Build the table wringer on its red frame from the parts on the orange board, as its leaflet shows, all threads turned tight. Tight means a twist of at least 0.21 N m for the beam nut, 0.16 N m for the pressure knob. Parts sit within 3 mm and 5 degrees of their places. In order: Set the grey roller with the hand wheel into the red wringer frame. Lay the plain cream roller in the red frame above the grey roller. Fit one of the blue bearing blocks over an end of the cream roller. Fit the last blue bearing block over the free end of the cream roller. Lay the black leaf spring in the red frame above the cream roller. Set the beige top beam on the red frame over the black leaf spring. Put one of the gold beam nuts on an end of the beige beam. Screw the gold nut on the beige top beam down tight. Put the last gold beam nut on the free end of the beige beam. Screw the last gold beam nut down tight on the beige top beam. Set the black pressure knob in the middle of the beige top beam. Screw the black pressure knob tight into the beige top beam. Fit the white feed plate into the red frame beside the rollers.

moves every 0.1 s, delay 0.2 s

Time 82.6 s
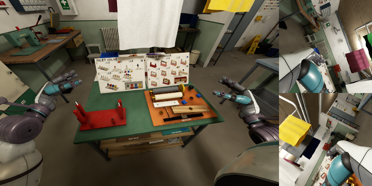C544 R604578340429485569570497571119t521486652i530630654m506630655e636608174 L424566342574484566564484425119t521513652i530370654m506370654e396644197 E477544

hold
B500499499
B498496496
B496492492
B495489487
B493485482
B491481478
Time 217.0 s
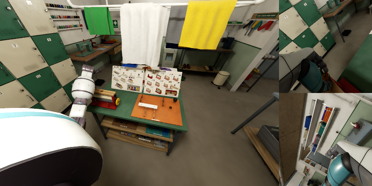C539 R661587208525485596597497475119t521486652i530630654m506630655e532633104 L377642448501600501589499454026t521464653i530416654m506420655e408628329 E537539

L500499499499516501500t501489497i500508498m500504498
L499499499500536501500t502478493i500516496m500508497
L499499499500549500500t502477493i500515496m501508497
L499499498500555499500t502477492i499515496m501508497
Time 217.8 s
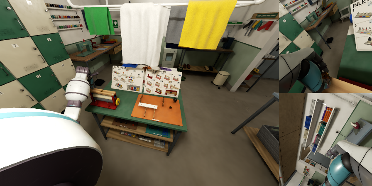C539 R661587208524485596597497475119t521486652i530630654m506630655e532632104 L378642448498600498540499409018t522459652i530420654m506423654e394628318 E537539

L499498499500551498500t501482494i499512496m501507497
L500498499500551498500t501484495i500511497m501506497
L500498499499551498500t501486496i500510498
L500498499499546498500t501492498i500505499m500503499
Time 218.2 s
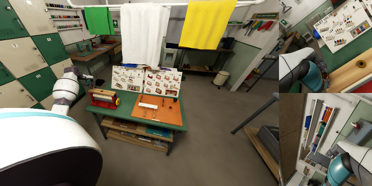C539 R661587208524485596597497475119t521486652i530630654m506630655e532632104 L377642447497600499467498406017t522459652i529420654m505423654e383618318 E537539

L500498499499537498500t501500500i500499500m500501500
L501497499499518499500m500499500
L501496499500493500500t501500500i500498500
L501497499500477500500t500499499m500499500
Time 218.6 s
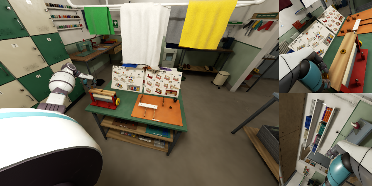C539 R661587208525485596597497475119t521486652i530630654m506630655e532632104 L377642447499600500416499445019t521461653i530421654m505423654e381602330 E537539

L500498499500471500500t500499499i500498500m500499500
L500499500500476500500t500502499i500496500m500496500
Lt500503500i500497500
L500501501501496500500i500499500m500497499
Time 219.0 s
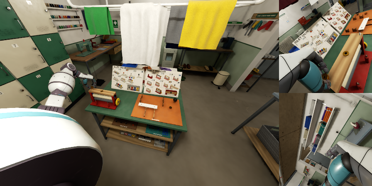C539 R661587208525485596597497475119t521486652i530630654m506630655e532632104 L377641447499600499433499426023t522462652i530418654m505420655e379609324 E537539

Lt500502500i500501500
Lt500503501
L500499500500495500500m501499500
L500500500500484500500i500499501e504514491
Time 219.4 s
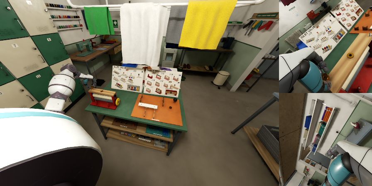C539 R661587208525485596597497475119t521486652i530630654m506630655e532632104 L377641447499600500438499421029t522465652i530417654m505416654e379610323 E537539

L501501500500471500500t500501500
L501501500500459501500i500499500
L501500501500452501500e515528485
L501500501501449501500
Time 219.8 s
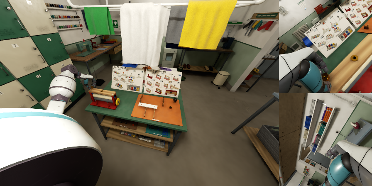C539 R661587208525485596597497475119t521486652i530630654m506630655e532632104 L377641447499600499457499410032t522468653i530416655m506416654e381615319 E537539

L501501502501447501500
L501500502501446501500
L501500502500445502500t500498500i500501500m500502500
L501501502500445502500t500496500i500504500m500504500
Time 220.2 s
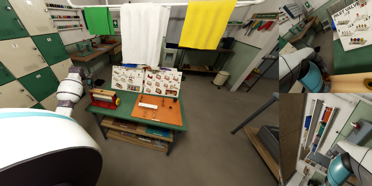C539 R661587208525485596597497475119t521486652i530630654m506630655e532632104 L377641448500600499527499404032t522468653i530416654m506415654e388625316 E537539

L500501502500448502500t500496500
L501501501499458502500t500496500i500504500m500504500
L500500500499474502500t500497500i500504500m500504500
L500500500499498502500t500499500i500499500m500501500
